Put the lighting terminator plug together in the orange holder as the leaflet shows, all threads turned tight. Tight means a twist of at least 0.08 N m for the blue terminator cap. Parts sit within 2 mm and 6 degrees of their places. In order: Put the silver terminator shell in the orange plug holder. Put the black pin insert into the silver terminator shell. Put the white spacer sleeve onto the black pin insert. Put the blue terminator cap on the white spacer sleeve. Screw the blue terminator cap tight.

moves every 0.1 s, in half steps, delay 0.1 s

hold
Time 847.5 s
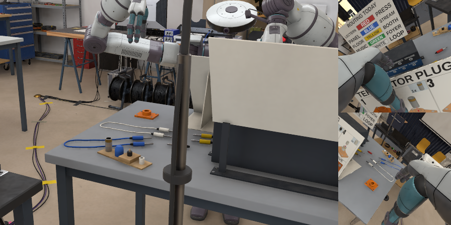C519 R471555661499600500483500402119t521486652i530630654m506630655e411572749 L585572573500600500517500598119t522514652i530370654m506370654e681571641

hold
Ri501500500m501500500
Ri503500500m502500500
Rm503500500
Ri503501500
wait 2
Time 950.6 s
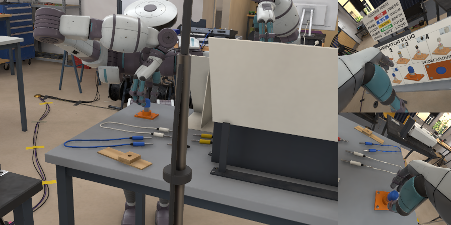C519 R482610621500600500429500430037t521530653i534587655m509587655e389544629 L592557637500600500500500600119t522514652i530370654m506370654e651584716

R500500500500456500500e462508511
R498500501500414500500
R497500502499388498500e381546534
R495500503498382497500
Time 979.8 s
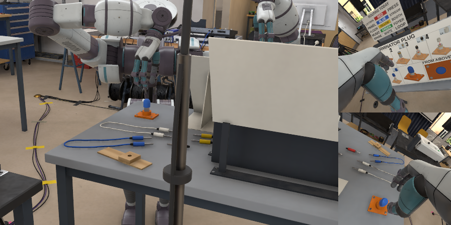C519 R482587621500600500450500413043t521526653i534590655m509590654e381536637 L592557637500600500500500600119t522514652i530370654m506370654e651584716

R499466498500482500500
R500488500
hold
hold
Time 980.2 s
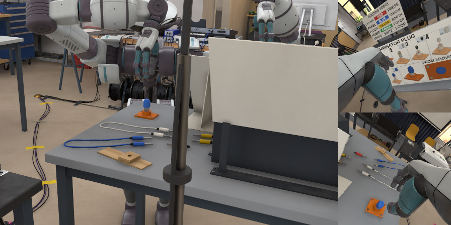C519 R482583621500600500457500409043t521526653i534590655m509590654e379536638 L592557637500600500500500600119t522514652i530370654m506370654e651584716

hold
hold
hold
hold
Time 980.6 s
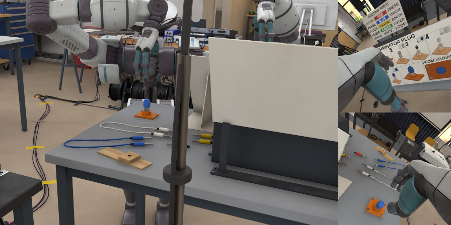C519 R482583621500600500457500410043t521526653i534590655m509590654e379536638 L592557637500600500500500600119t522514652i530370654m506370654e651584716

hold
hold
hold
hold
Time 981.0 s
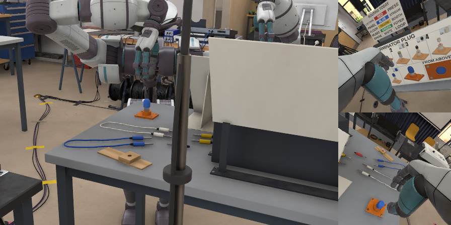C519 R482583621500600500457500410043t521526653i534590655m509590654e379536638 L592557637500600500500500600119t522514652i530370654m506370654e651584716

done
